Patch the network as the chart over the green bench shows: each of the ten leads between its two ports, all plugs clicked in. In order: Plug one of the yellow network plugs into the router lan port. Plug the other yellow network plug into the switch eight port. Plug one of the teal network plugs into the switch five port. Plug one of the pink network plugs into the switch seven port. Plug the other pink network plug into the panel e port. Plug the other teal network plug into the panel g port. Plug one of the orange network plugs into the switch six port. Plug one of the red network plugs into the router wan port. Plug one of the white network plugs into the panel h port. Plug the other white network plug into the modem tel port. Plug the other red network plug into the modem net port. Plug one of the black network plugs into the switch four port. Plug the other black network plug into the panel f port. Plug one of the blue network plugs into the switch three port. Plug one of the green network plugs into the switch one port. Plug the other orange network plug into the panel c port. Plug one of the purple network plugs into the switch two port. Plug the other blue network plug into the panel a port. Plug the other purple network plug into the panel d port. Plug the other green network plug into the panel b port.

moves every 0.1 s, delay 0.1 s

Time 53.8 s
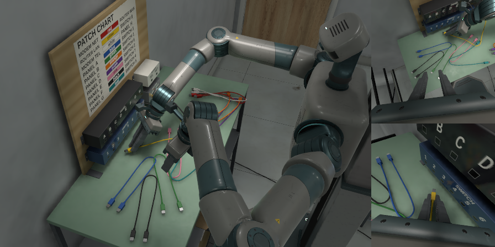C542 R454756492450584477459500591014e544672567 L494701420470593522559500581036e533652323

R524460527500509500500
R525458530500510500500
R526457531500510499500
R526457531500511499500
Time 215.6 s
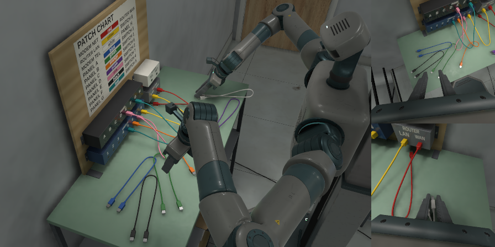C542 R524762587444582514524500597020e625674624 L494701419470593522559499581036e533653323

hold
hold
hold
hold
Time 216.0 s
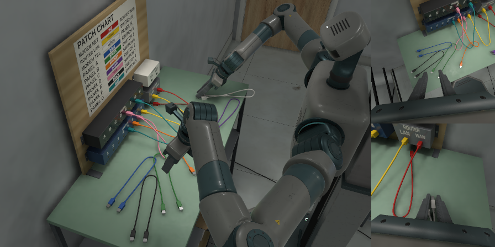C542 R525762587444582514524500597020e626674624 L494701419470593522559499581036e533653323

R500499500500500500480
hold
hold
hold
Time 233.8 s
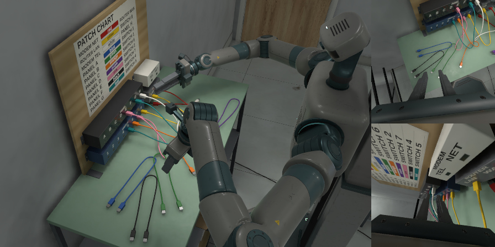C542 R476722545421523443509596526021e607703617 L494701419470593522558500581036e533654323

R505486501532497487500e477448502
R504482501539497483500
R504479501545498481500
R504478502548498479500
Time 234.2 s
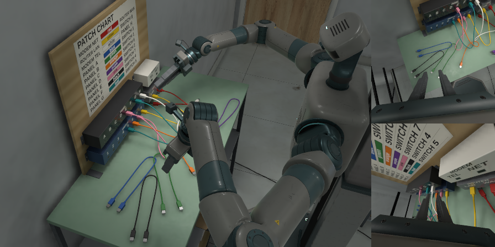C542 R477718545430556455522577560021e598685617 L494701419470593522558500581036e533654323

R505477502548498479500
R505476501547498478500
R506478500544499480500e439429448
R506480500538500482500
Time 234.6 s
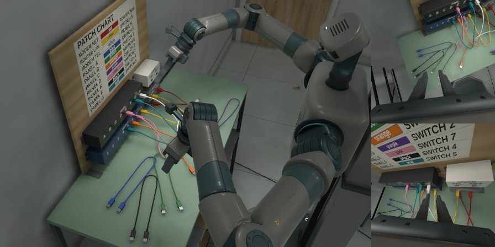C542 R478711545448585490534531589021e578662605 L494701419470593522558500581036e533654323

R505485500529500486500
R504490500520500490500
R503494500
hold
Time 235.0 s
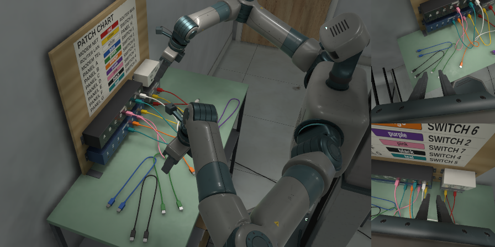C542 R479707545460590514536502593021e568650594 L494701419470593522558499581036e533654323

hold
hold
hold
R504502501500503500500
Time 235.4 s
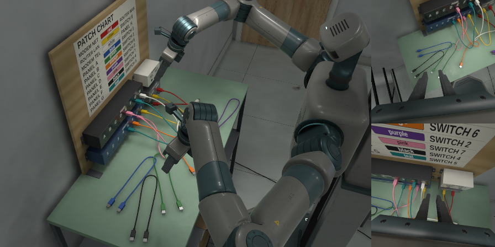C542 R479707545460591515536500593021e568650593 L494701419470593522559499581036e533654323

R508504504500509499503
R514508509499518498500
R520511513499528498503
R526514517498536497500
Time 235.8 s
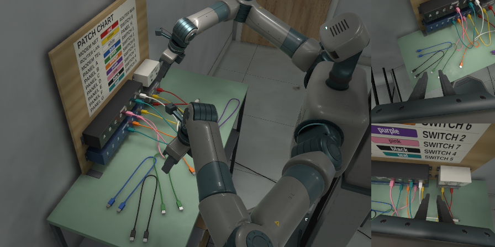C542 R482709547465591521551500586025e567650592 L494701419470593522558499581036e533654323

R530517519498542497500
R532518521497545497500
R533519521497546497504
R533519522497547498500
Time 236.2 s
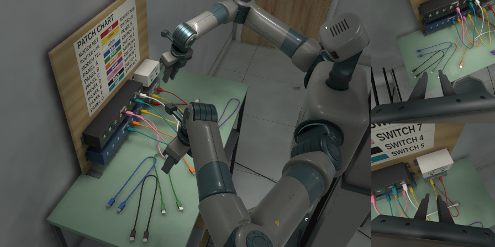C542 R492715553480593531585500553029e566651592 L494701419470593522559499581036e533654323

R534519522496547498500
R534519522496547499500e504509507
R534519521496547499504
R533519521496547500500e510504511
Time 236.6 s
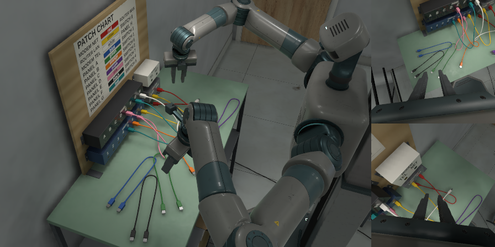C542 R502721559499595532600500503033e567654594 L494701419470593522559499581036e533654323

R533519521496547500500e514499513
R534520522496545501500
R534523522496542501503
R532528521497534501500
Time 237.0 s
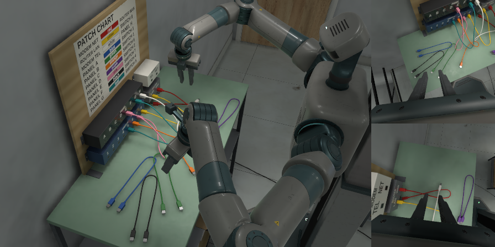C542 R513728566513596525589500454036e573655599 L494701419470593522559499581036e533654323

R528533519498525501500
R521537515499515501500
R515539512
R510538510500503500500
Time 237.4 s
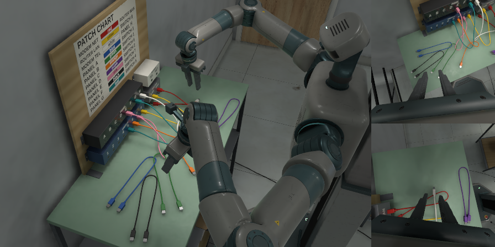C542 R520740571517597520576500436036e579662605 L494701419470593522559499581036e533654323

R508535508
R506527506
R505518504
R503509502
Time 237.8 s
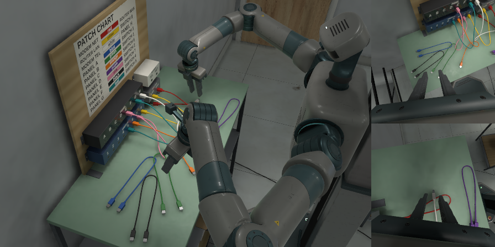C542 R522750574517596520576500435036e580667607 L494701419470593522559499581036e533654323

R502505501
hold
hold
hold
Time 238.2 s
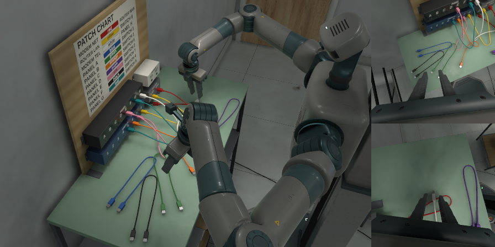C542 R522751574517596520576500435036e580668607 L494701419470593522559499581036e533654323

hold
R500501497501494499494
R500503493503488498488
R500509490504482497500e485500489
R500514491505480497500
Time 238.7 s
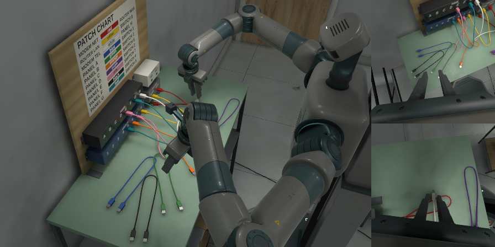C542 R522752572517596524582500443024e578668605 L494701419470593522559499581036e533654323

R502519496504485498500
R503521501502491499500
R504519504
R503514504
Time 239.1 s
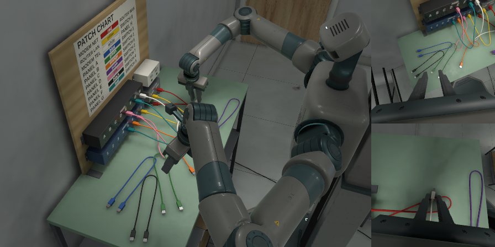C542 R522759571515594529589500455024e575670604 L494701419470593522559499581036e533654323

hold
hold
R501500501
R501499501500500500476
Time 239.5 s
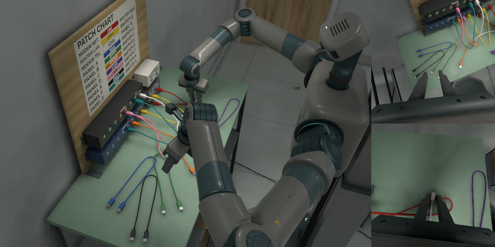C542 R523761572515594529589500455024e575672604 L494701419470593522559499581036e533654323

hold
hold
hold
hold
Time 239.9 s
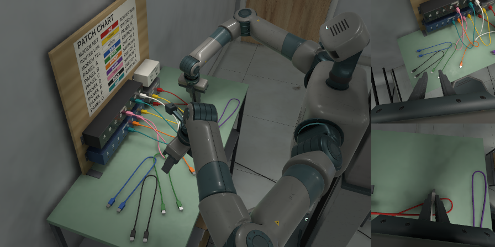C542 R523761572515594529589500455012e575672604 L494701419470593522559499581036e533654323

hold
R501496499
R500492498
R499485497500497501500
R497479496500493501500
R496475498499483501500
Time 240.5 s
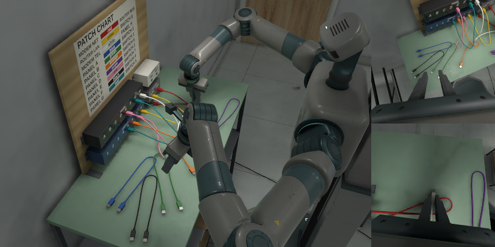C542 R522758571514595529590500456012e576670604 L494701419470593522559499581036e533654323

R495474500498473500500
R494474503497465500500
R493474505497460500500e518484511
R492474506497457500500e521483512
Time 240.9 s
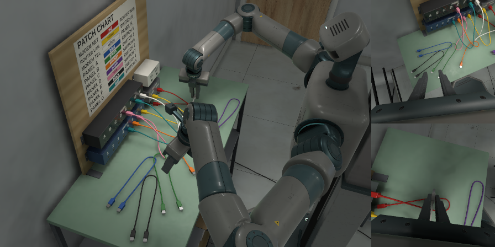C542 R520750571505595530599500484012e580665606 L494701419470593522559499581036e533654323

R492473506497456500500
R494471504497459500500
R495467502497464500500
R496464498497472504500
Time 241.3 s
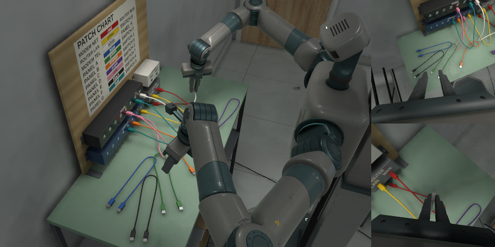C542 R517741573491596526595500531012e588660611 L494701419470593522559499581036e533654323

R496464494496479510500
R492470491492483520500
R488478489487484528500
R484485488482485534500
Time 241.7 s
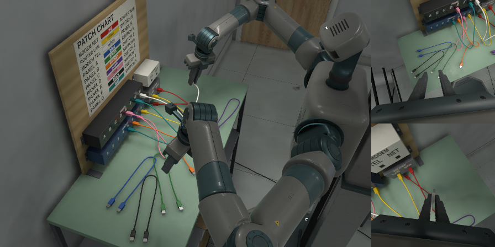C542 R515731571473595517583514553012e600659616 L494701419471593522559499581036e533654323

R482488488479485536500e572535528
R481489487476485537500e572540523
R481489487473485536500e567540517
R481489487470486534500e556537511
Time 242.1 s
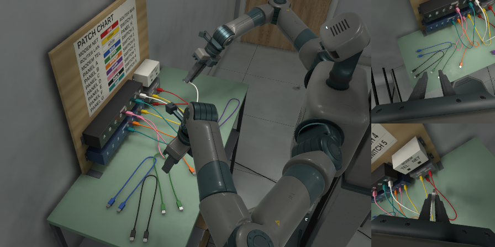C542 R509727567439578489560555558012e622671624 L494701419470593522559499581036e533654323

R482489489470487532500e541529506
R486491492475490525500e525520503
R490493496481494517500e511512501
R493495497486496511500e503510500
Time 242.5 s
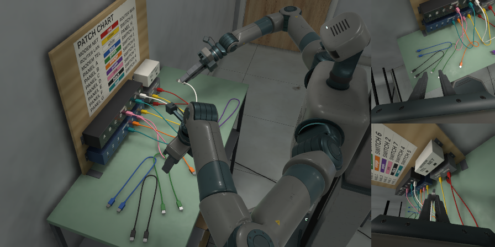C542 R503725563421547460530585543012e632679625 L494701419470593522559499581036e533654323

R494496498489498508500e501511500
R495497497490498507500e501522499
R494497498491498507500e501530498
R495497497491497507500e501539496
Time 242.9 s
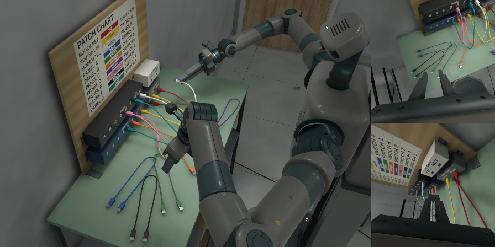C542 R501724562419534452520592532012e633684625 L494701419470593522559499581036e533654323

R494496496490497507500
R493496495489497507500
R492496495488497507500
R491495495487497507500
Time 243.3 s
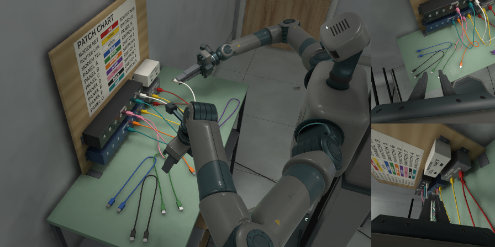C542 R498723561419523446513597523012e634699623 L494701419470593522559499581036e533654323

R490495495486497507500
R488496495486496507500
R481497498487497507500
R473499501489497506500e474556473
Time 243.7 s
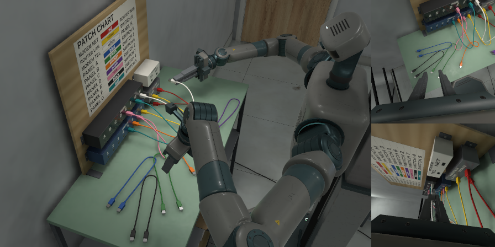C542 R495722560420509441505600509012e631716618 L494701419470593522559499581036e533654323

R467501505492498504500e468549472
R466505508e467541473
R471507509e471531476
R478509508e477525480
